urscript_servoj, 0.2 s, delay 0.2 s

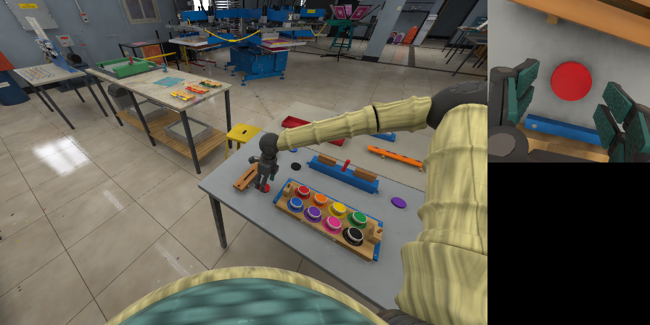R joints 111 41 53 117 94 62 20, 648 -148 51, 0 1 -100, 76 -65 0, 76. Torso joints 686. Base. Head -4 43. Camera 133 -7 679, 72 -6 -69, -8 -100 0
servoj([1.9336, 0.7095, 0.9258, 2.0362, 1.6490, 1.0887, 0.3493])
rq_move(82)
set_torso([0.686])
set_base([0.000, 0.000, 0.0000])
set_head([-0.0775, 0.7579])

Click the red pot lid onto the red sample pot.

servoj([1.9109, 0.7065, 0.9119, 2.0247, 1.6241, 1.0668, 0.3496])
set_base([0.000, 0.000, 0.0002])
set_head([-0.0759, 0.7579])
